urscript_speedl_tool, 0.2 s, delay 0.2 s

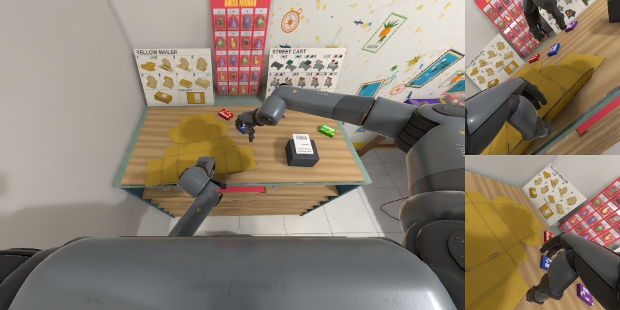R 57 538 458, 1 100 0, -50 0 87, 78, tips 17 -1 123, 28 94 125, 6 94 125, -17 95 121. L -95 613 289, 0 100 5, -5 5 -100, 36, tips 17 -20 123, 26 -73 125, 6 -73 124, -15 -73 121. Base. Head 0 58. Camera 676, 0 85 53, 100 0 0

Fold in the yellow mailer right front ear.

speedl(in_tool([0.000, 0.000, 0.000, 0.00, 0.00, 0.00]), a=5) # right
rq_move(47) # right
set_thumb([0.000, 0.000, 0.000]) # right
set_index([0.000, 0.000, 0.000]) # right
set_middle([0.000, 0.000, 0.000]) # right
set_ring([0.000, 0.000, 0.000]) # right
speedl(in_tool([-0.115, -0.091, -0.083, -0.13, 0.15, 0.71]), a=5) # left
rq_move(78) # left
set_thumb([0.000, 0.056, 0.000]) # left
set_index([0.006, -0.057, 0.000]) # left
set_middle([0.000, -0.057, 0.000]) # left
set_ring([-0.003, -0.055, 0.000]) # left
set_base([0.000, 0.000, 0.00])
set_head([0.00, 0.00])
